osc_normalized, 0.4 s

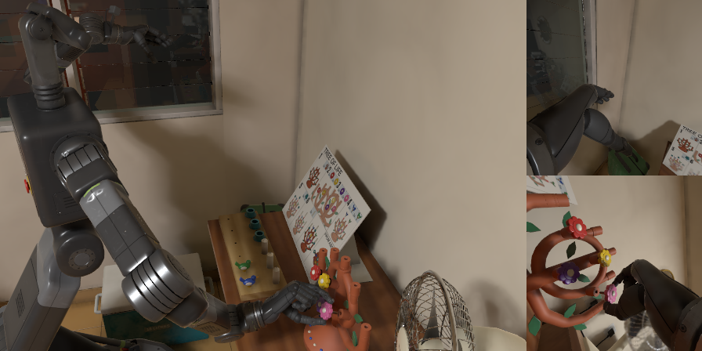R 401 -566 193, 69 -68 -25, 53 24 82, 22, tips 15 20 124, 15 69 125, 7 45 63, -10 43 56, -22 42 51. L 383 333 576, 65 -39 -66, -70 -64 -31, 96, tips 15 12 123, 21 -106 124, 4 -106 125, -13 -107 122, -28 -104 102. Base. Camera -118 -1155 971, 45 75 -49, 86 -51 1

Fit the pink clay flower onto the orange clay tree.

[0.005, 0.010, -0.004, 0.000, 0.000, 0.000, 0.87, 0.000, 0.000, 0.000, 0.000, 0.000, 0.000, 0.000, 0.000, 0.000, 0.000, 0.000, 0.000, 0.000, 0.000, 0.000, -0.003, 0.001, 0.001, 0.000, 0.000, 0.000, -1.00, 0.000, 0.000, 0.000, 0.000, 0.000, 0.000, 0.000, 0.000, 0.000, 0.000, 0.000, 0.000, 0.000, 0.000, 0.000, 0.000, 0.000, 0.000]
